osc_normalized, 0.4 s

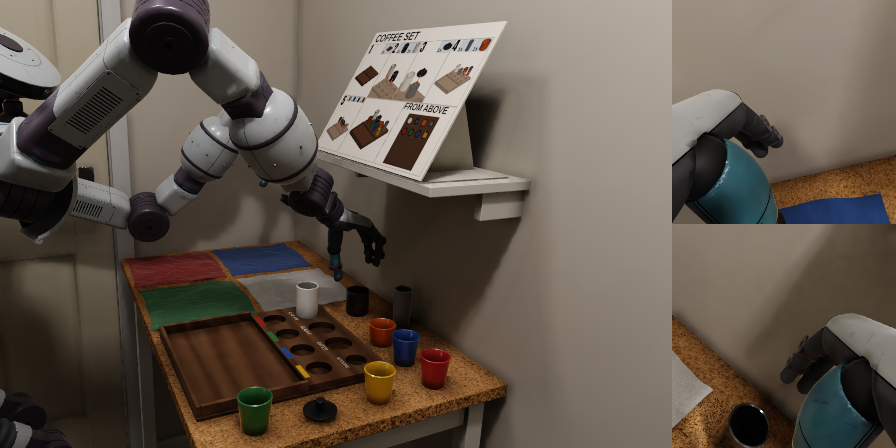R 713 -533 133, 17 -3 -98, 98 -8 18, 86, tips 21 5 153, 30 111 154, 5 111 154. L 839 -112 264, 0 0 -100, -100 0 0, 119, tips 21 13 152, 30 -130 154, 6 -130 154. Base. Camera -231 -1388 570, 69 68 -26, 71 -71 4

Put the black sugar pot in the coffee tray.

[0.055, 0.052, -0.079, 0.020, 0.031, -0.063, -0.45, 0.000, 0.000, 0.000, 0.000, 0.000, 0.000, 0.000, 0.000, 0.000, 0.000, 0.000, 0.000, 0.000, 0.000, 0.000, -1.00, 0.000, 0.000, 0.000, 0.000, 0.000, 0.000, 0.000, 0.000, 0.000, 0.000, 0.000, 0.000]
